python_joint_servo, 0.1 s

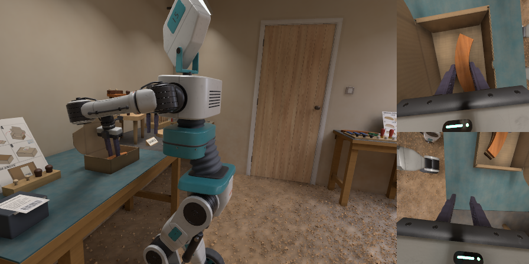R joints 77 53 -70 119 88 -102 -25, 392 -216 162, 0 1 -100, 100 0 0, 40. L joints 78 19 -89 84 83 -75 -23, 489 9 54, 1 -21 -98, -100 -5 0, 39. Torso joints 313. Base. Camera -330 892 434, 34 -92 -20, -93 -36 5
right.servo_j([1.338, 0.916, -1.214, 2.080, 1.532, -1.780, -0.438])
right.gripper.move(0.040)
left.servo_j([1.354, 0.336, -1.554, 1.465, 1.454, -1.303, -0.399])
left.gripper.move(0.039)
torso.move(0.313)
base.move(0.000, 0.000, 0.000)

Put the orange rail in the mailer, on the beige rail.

left.servo_j([1.346, 0.340, -1.556, 1.467, 1.447, -1.296, -0.398])
left.gripper.move(0.054)
